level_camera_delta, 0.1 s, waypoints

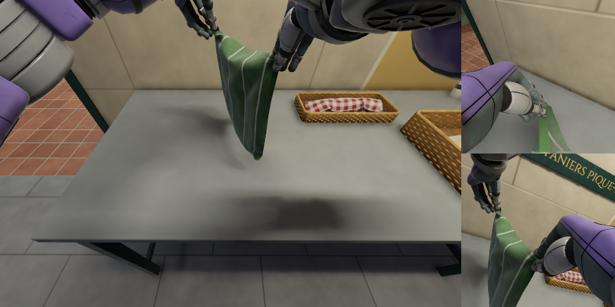R 79 121 313, -15 89 43, 23 -39 89, 0, tips 14 44 124, 20 53 126, 3 46 125, -12 47 121. L -45 119 527, 38 87 31, 75 -10 -65, 0, tips 17 -46 125, 22 -56 127, 3 -51 127, -13 -47 122. Base. Head 0 49. Camera 464, 0 75 66, 100 0 0

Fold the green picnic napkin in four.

R498501503500500500500t503515494i499488496m501496499r500500500 L497502503500500500500t500484494i498515494m502508496r500499500 B494497499 E504498
